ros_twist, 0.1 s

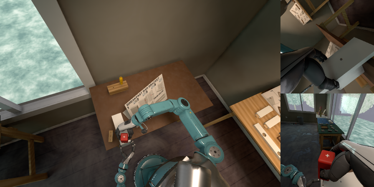R 434 65 1112, -40 39 -83, 73 69 -3, 35, tips 9 21 123, 19 70 125, 4 73 126. L 428 67 856, 95 -30 -8, 31 95 1, 69, tips 16 -6 124, 21 -90 125, 5 -90 125. Base. Camera 328 107 1910, 31 -34 -89, -64 -77 7

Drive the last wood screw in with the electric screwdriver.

right_twist: {linear: {x: -0.006, y: -0.008, z: -0.006}, angular: {x: 0.00, y: 0.00, z: 0.00}}
right_gripper: {position: 0.020}
right_thumb: {thumb_x: 0.000, thumb_y: 0.000, thumb_z: 0.000}
right_index: {index_x: 0.000, index_y: 0.000, index_z: 0.000}
right_middle: {middle_x: 0.000, middle_y: 0.000, middle_z: 0.000}
left_twist: {linear: {x: 0.000, y: 0.000, z: 0.000}, angular: {x: 0.00, y: 0.00, z: 0.00}}
left_gripper: {position: 0.055}
left_thumb: {thumb_x: 0.000, thumb_y: 0.000, thumb_z: 0.000}
left_index: {index_x: 0.000, index_y: 0.000, index_z: 0.000}
left_middle: {middle_x: 0.000, middle_y: 0.000, middle_z: 0.000}
cmd_vel: {linear: {x: 0.000, y: 0.000}, angular: {z: 0.00}}
